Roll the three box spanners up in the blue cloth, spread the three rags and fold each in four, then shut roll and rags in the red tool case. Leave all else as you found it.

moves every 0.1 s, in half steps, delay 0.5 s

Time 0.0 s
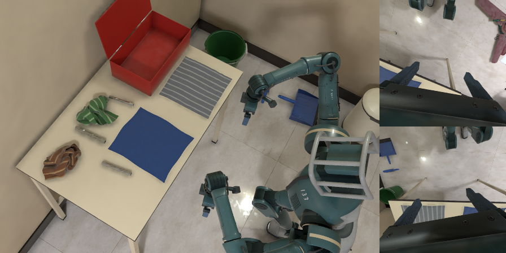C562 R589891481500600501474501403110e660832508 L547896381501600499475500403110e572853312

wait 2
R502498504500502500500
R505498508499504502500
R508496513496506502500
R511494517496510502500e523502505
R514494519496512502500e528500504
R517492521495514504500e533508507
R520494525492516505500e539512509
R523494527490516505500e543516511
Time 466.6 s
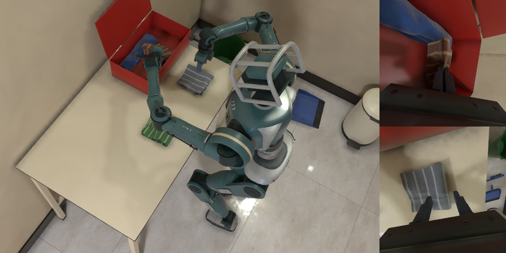C562 R544924565497600496549505587051e612879598 L486922578506561579538426555003e498879462

hold
hold
hold
hold
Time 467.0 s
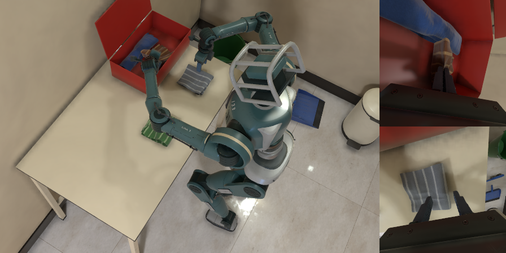C562 R544924565497600496549505587051e612879598 L485927573507567573538430561003e497879461

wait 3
L493506488492500502500
L488514478483500503500
L485516476481500504500
L488514475480500506500
L486514474477500509500
L486512474475500510500
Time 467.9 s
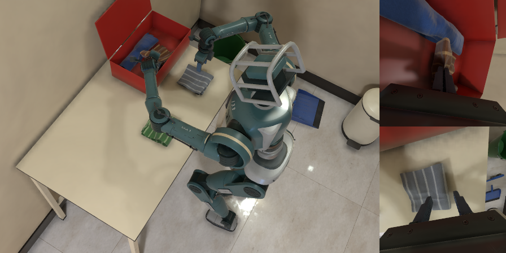C562 R544924565497600496549505587051e612879598 L484927572507569572538431562003e497879460

L488510475471502512500
L488510475470502514500
L488508475471500515500
L486508477471500515500
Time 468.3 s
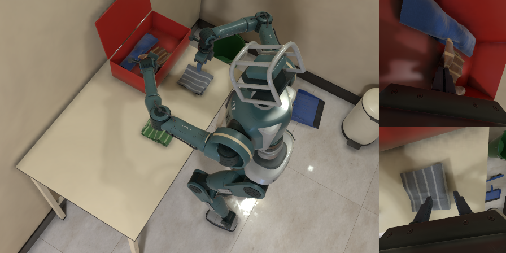C562 R544924565497600496549505587051e612879598 L481931567504579561540443571003e497876461

L488506478470500514500
L492504480472500513500
L493502488483500508500
L498500496493500503500
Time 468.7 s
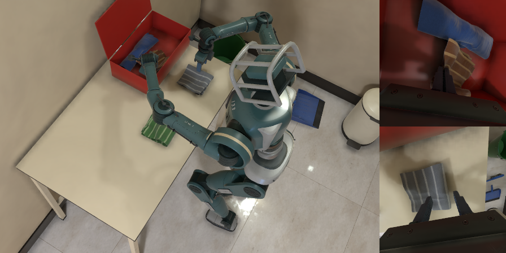C562 R544924565497600496549505587051e612879598 L478933561497590543546463581003e499872466

hold
hold
L499500502502500501512
L497498501502500501522
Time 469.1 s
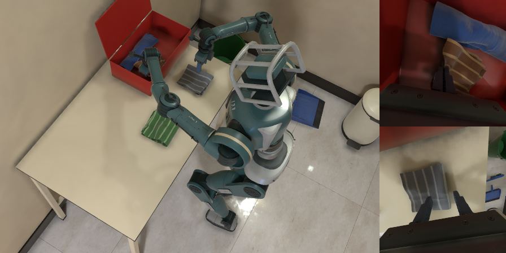C562 R544924565497600496549505587051e612879598 L476934557488596524548485586003e504869472

L498494499
L499488497500500500512
L501480498503500499500
L500476500506500499503
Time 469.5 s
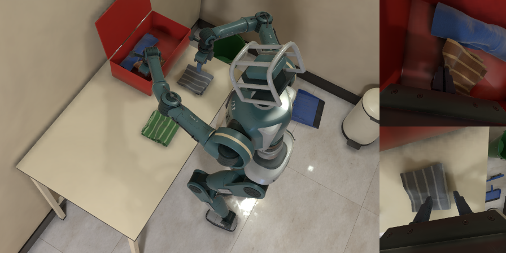C562 R544924565497600496549505587051e612879598 L476934556487597523548486586004e505869474

L502470501506500499500
L504466501507500500500
L504460501513500499500
L506454499517498499504
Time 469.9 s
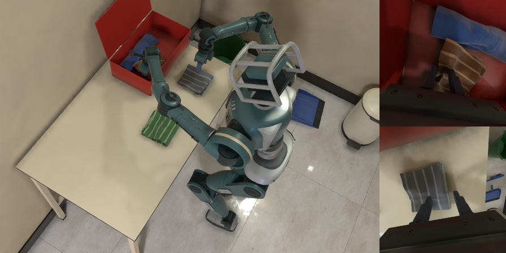C562 R544924565497600496549505587051e612879598 L476932556487596523549486586029e505868473

L508450498518498498500
L508452498517500499500
L506470499510500499500
hold
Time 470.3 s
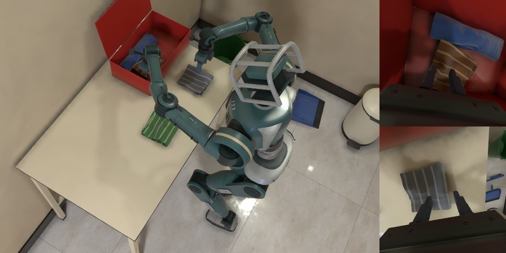C562 R544924565497600496549505587051e612879598 L476925556487595529548481585032e502864469

hold
hold
hold
hold
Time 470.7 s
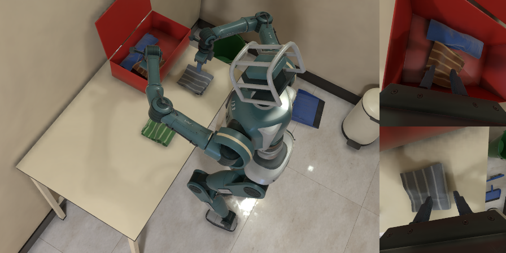C562 R544924564497600496549505587051e612879598 L478915556487590541547469583036e497858461

L499502502
hold
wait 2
R500504500500500500497 L502478482501500498500
R502508501 L503454466503500499503
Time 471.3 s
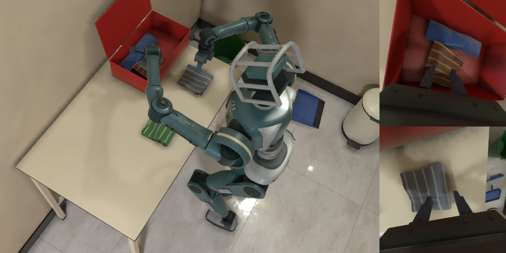C562 R544924565497600496549505587051e612879598 L478915556488590541547469583036e496858460

R502510501 L502444461503498499500
R502512501 L504446462502498497500
R501512503 L503448459502500497500
R502510501 L502452453
R502510501 L499466442
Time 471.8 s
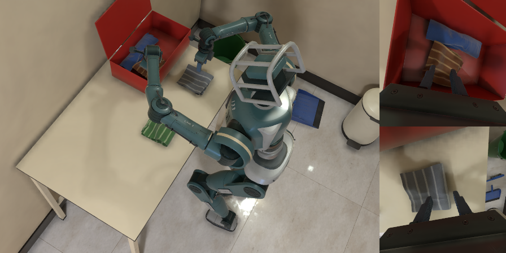C562 R544925565497600496549505587048e612879598 L478913555488590541547469582036e496857458

R502510501 L498480430497500498504
R502510501498500499500 L498490420495502497500
R502510501498500499497 L498494412494502498505
R501510503 L497498410494502498500e497492421
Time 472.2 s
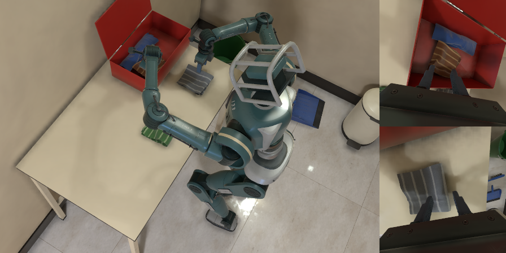C562 R544927565497600496549505587048e613880598 L478901546489589543546466582039e492850448

R502508501 L497500410494500498500e501492422
R500508500 L496498411494500498500
R500508500 L496498411494502498503
R500508500 L496498411492502497500
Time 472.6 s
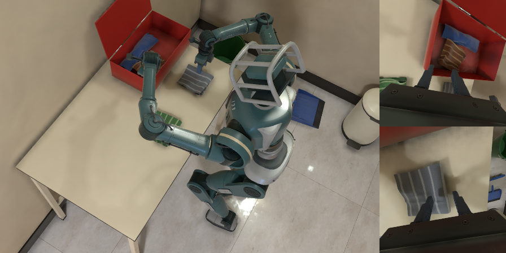C562 R544929565497600495549505587048e613881598 L478895531490590542546467582043e489847433

R500508500 L497498410492502497500
R500508500 L497496410494502498500
R500506500 L497496410494500498503
R500506500 L496500411494500498500
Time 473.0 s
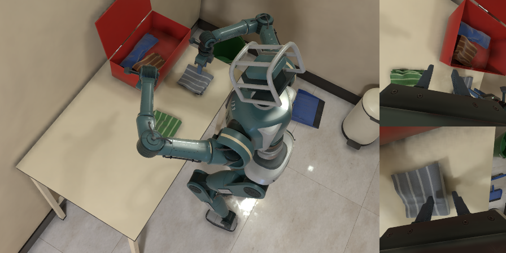C562 R545931565498600495549506587045e614881598 L478895511491592538546470583045e489846415

R500508500 L496502411494502498500
R500508500 L496506411492502497500
R500506500 L496512411492500497504e534514441
R500506500 L496514411492500497500
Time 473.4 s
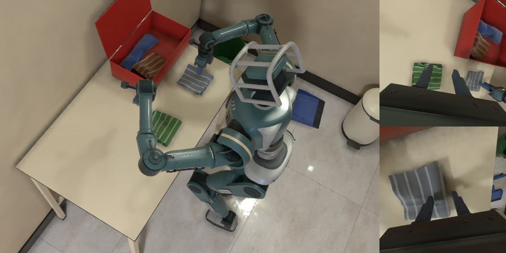C562 R545933565498600495549505587045e614882598 L477894491492594534547473584048e492848398

R500506500 L494516410492502497500
R500508500 L494518410492502497500
R500508500 L496516411492500497503
R500506500 L496516411491500499500
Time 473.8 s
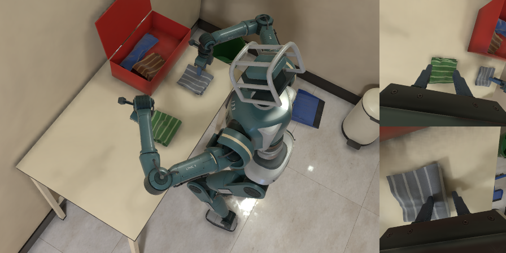C562 R545935565498600495549505587045e614883598 L476894471494595530548476585051e498852383

R500506500 L495516413491502499500
R500506500 L494516410492502497500
R500506500 L495514416492500497500
L497510450
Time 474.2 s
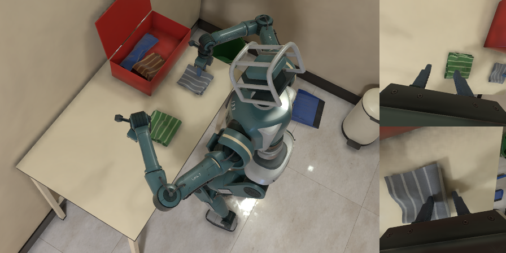C562 R545936566498600495549505587045e614883598 L475898451496597525548480585055e507858370

R500502500 L498504484497500501503
L500500500
hold
hold
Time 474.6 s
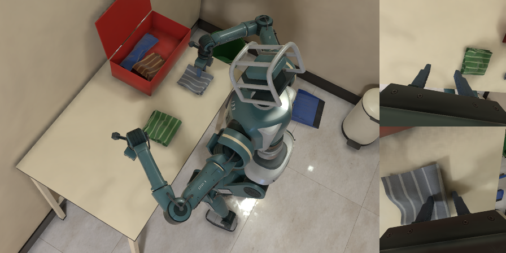C562 R545938566498600495549505587045e614884598 L475901431497598520549484586058e517864360

hold
hold
hold
hold
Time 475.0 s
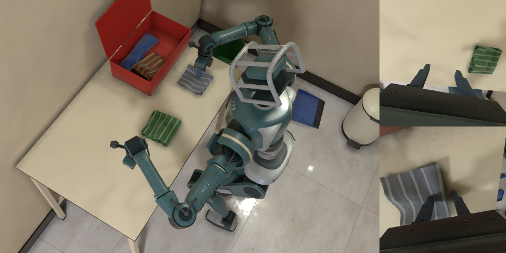C562 R545938566498600495549505587045e614884597 L474903425498598517549486586061e520866358

L499498502
hold
L500500500
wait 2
R500502500503500499500
R501504498504500498500
R501506498
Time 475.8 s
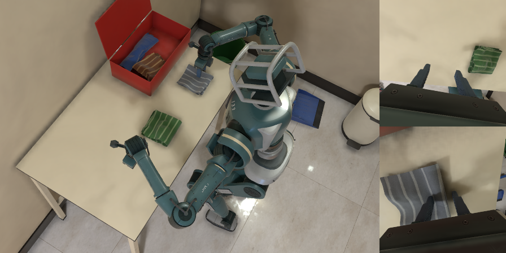C562 R545938566498600495549505587045e614884597 L474902425498598517549486586061e520865358

R500506500503500499500
R500506500
R500508500
hold
R500506500500500500495
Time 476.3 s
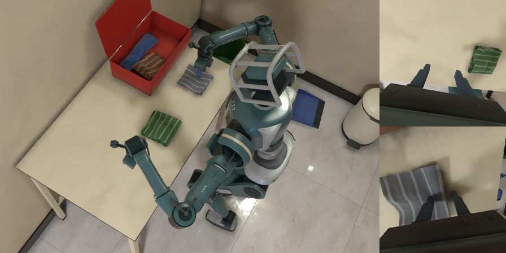C562 R545939565499600497549503587045e613884597 L474902425498598517549486586061e520865358

R499506497
R498506496501500498489
R499506494
R498508496498500499494
R499506494
R499506494498500499494
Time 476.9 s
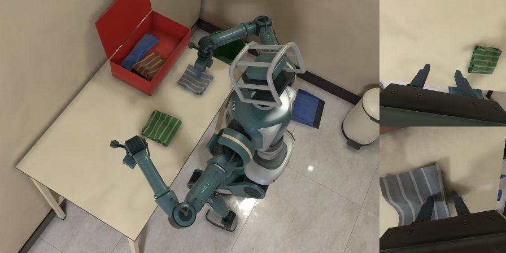C562 R545939565498600498549503587044e613884597 L474902425497598517549486586061e520865358

R497506493499500502500
R499508494499500502494
R499508494497500501500
R497506493494500501494
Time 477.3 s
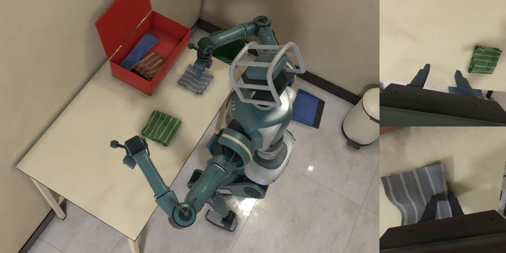C562 R544939564498600497549504587028e612885597 L474902425498598517549486586061e520866358

R497506493
R499506494497500501493
R497506493494500501493
R499506494494500501494
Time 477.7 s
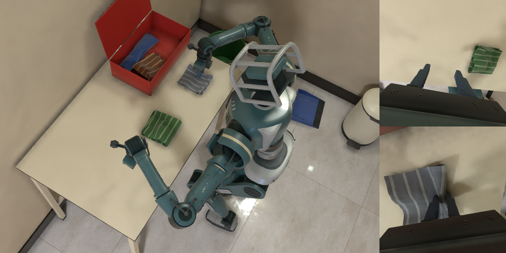C562 R543939563497600496549505587018e612885597 L474902425497598517549486586061e520866358

R499506494496500502494
R501506496496500502495
R501506498
hold
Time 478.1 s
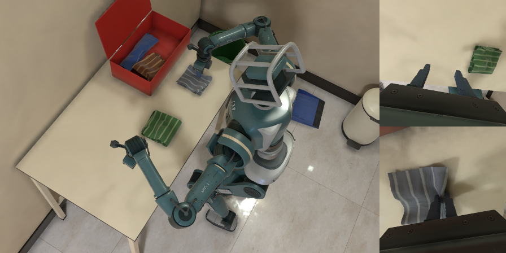C562 R543939562496600493549508587011e612885597 L474902425497598517549486586061e520866358

hold
R500492500
R499484497501500498500
R499476494501500498500
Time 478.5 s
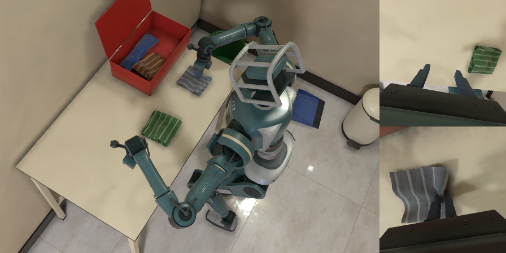C562 R542939561494599490549512587011e613885597 L474902425498598517549486586061e520866358

R497472493501500498500
R494468494502500497500
R494464491504500498500
R495462490504500498500
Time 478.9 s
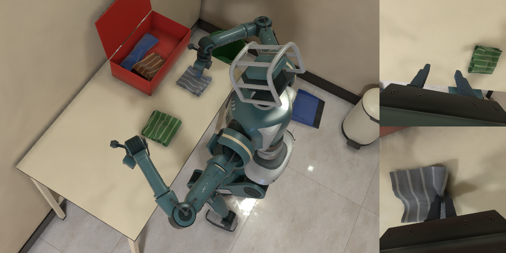C562 R542938561494599490549512587011e613885597 L474902425498598517549486586061e520866358

R495460490
R493456493503500499500
R493454496504500498500
R496450499
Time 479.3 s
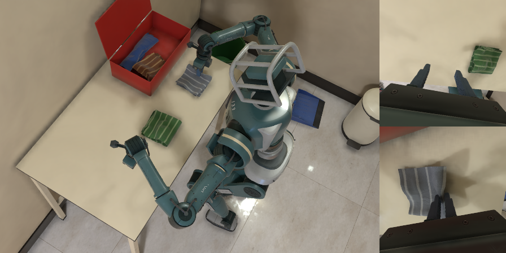C562 R541932560496599491549510587011e610884597 L474902425498598517549486586061e520866358

R498446503502500497500
R497444508504500498500
R497444512504500498500e492460502
R493444517504500501500e496452502 Le500500500
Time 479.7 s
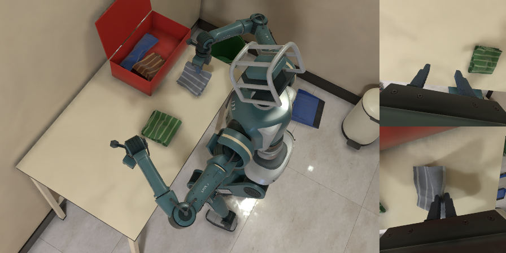C562 R540923557496600493549508587011e606881597 L474902425498598517549486586061e520865358

R493446522504500501500e499452502 Le500506500
R490448527504500501500e502458501
R488448530505500503500e503456499
R486452532505500503500e506456499
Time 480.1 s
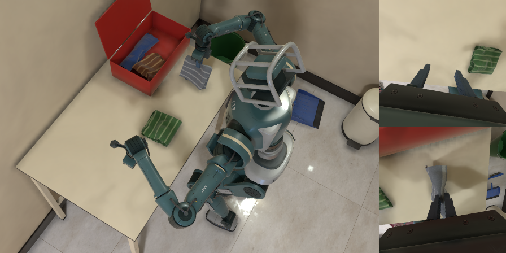C562 R539911558498600495549505587011e602876597 L474902425498598517549486586061e520865358

R487452535505500503500e507454497
R487452535505500503500e503458495
R484452535504500505500e499468494
R481460536504500505500e499472494
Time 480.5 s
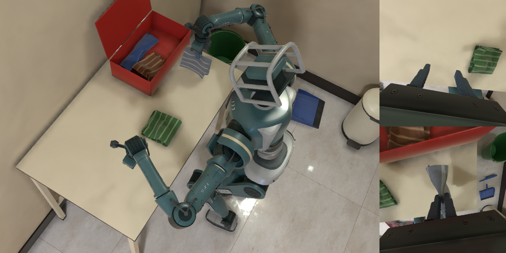C562 R538899563498600498549503587011e601866597 L474902425498598517549486586061e520866358

R479468539505500503500e497470493
R473476542505500503500e494478494
R468484546502500504500
R464490548502502504500
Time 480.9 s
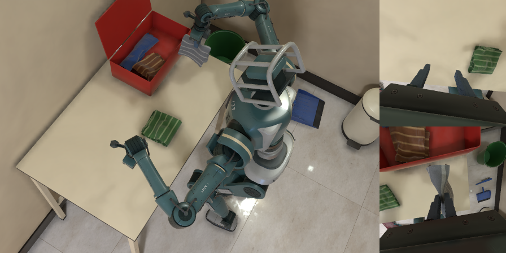C562 R535888570495600502549501587011e602856597 L474902425498598517549486586061e520865358

R464494548502500504500
R464494548504500505500
R463494550
R463494550502500504500
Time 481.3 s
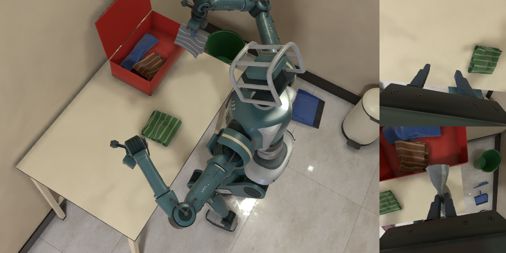C562 R530880579492600504549500587011e602850595 L474902425497598517549486586061e520865358

R464496548502500504500
R465498546504500505500
R467502543504500505500
R473510537
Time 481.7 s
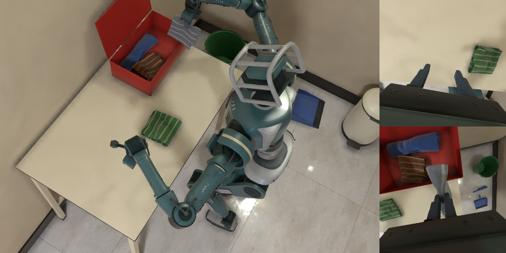C562 R522878589490599506549500587011e597850594 L474902425497598517549486586061e520865358

R476518532500500500500
R481528526498500499500
R485534519498500496500
R490538515498500496500
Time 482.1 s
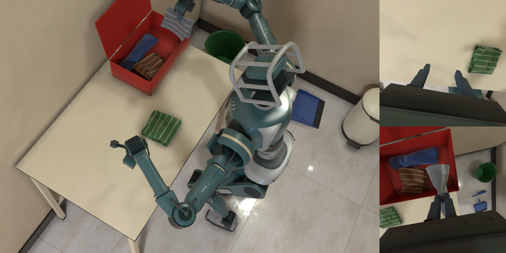C562 R515878600487599507549500587011e591849592 L474902425497598517549486586061e520865358

R493540510496500495500
R497544508497500493500
R499546504497500493500
R501546503495500492500
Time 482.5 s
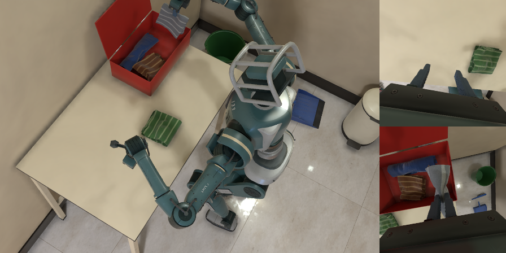C562 R509882608487599507549500587011e586850590 L474902425498598517549486586061e520865358

R500546500495500492500
R500548500495500492500
R501544503495500492500
R501526503
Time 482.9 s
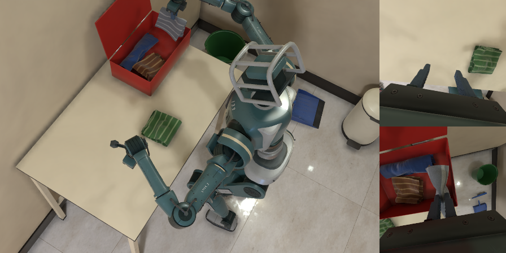C562 R508891610491599505549500587011e583854589 L474902425498598517549486586061e520865358

hold
R501500498
hold
hold
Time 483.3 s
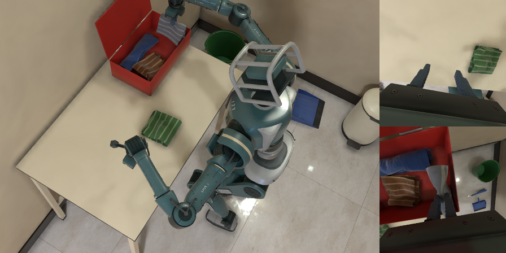C562 R508901611497600502549500587011e580858588 L474902425498598517549486586061e520865358

hold
hold
hold
hold
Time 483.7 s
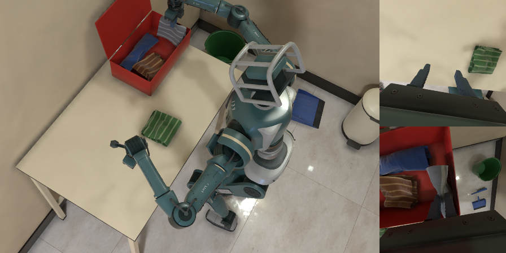C562 R508905611499600501549500587011e579860587 L474902425498598517549486586061e520865358

hold
hold
hold
hold
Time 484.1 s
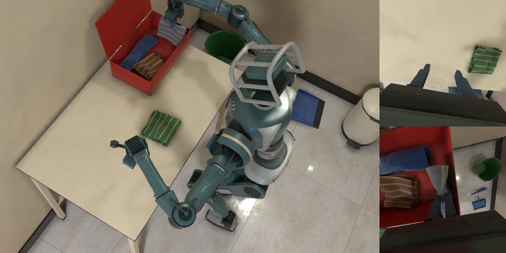C562 R508905611499600501549500587011e579860587 L474902425498598517549486586061e520865358

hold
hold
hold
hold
